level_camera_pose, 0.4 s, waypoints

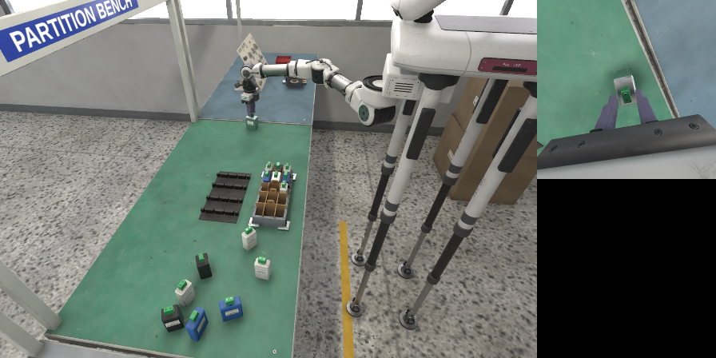R -110 752 1449, 1 100 1, 42 -1 91, 31. Base. Camera 852, -2 64 76, 100 2 0
R472688612501600501542499591031 B500500500

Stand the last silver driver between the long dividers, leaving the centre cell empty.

R472690612501600501541499591000
